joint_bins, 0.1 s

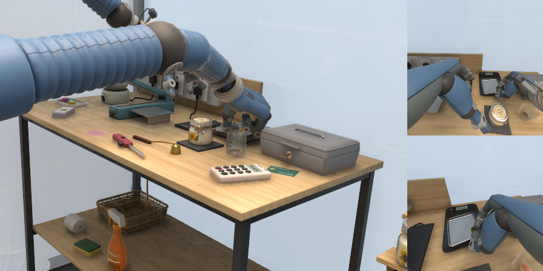R joints 99 -2 49 37 95 35 -88, 1041 8 35, 25 44 -86, 87 -50 0, 3, tips 29 53 176, 33 93 179, 11 71 107, -18 67 95. L joints 135 -4 -3 79 59 -18 -22, 918 156 168, 14 -48 -86, -96 -27 0, 135, tips 27 15 197, 38 -166 199, 9 -125 196, -18 -65 107. Torso joints 180. Camera -172 -1029 459, 68 68 -27, 72 -70 5

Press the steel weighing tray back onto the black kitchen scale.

128 128 128 128 128 128 128 0 128 128 128 128 128 128 128 128 128 128 128 128 128 128 128 128 128 128 128 255 128 128 128 128 128 128 128 128 128 128 128 128 128
